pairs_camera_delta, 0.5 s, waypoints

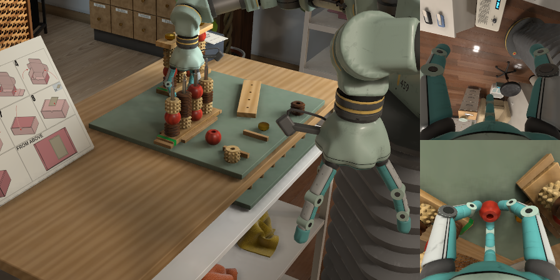R -67 -124 1880, -3 88 48, -33 44 -83, 33, tips 0 -25 145, 21 12 145, -21 12 145. L 181 97 917, -3 88 48, -19 -47 86, 142, tips 0 82 147, 71 -41 147, -71 -41 147. Base. Camera 826, 3 -88 -48

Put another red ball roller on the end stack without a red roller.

R: position x=+6 y=-67 z=-42 rotation rx=+0.0 ry=-0.8 rz=-0.6 grip=-15 thumb thumb_x=+0 thumb_y=+17 thumb_z=-8 index index_x=-22 index_y=-12 index_z=-12 middle middle_x=+22 middle_y=-13 middle_z=-12 | L: position x=+0 y=+0 z=+0 rotation rx=+0.0 ry=+0.0 rz=-0.1 | base forward=+0 left=+0 turn_left=+0.0
